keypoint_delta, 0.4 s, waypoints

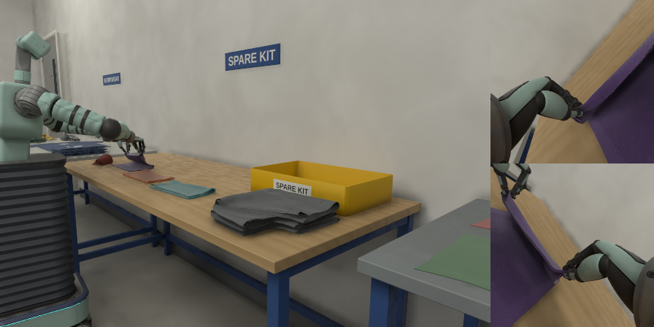R -570 251 1935, 16 94 30, 45 -34 83, 0, tips 11 36 105, 19 44 106, 4 36 104. L -712 270 2130, 28 94 20, -77 35 -53, 0, tips 13 -31 106, 19 -43 106, 4 -43 106. Base. Camera 349, 0 16 99, 100 0 0

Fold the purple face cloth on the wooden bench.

R479523478509494517508490516t505526487i498481491m501495497 L479518482514495511513492510t502474489i496515493m500508496 B500500500
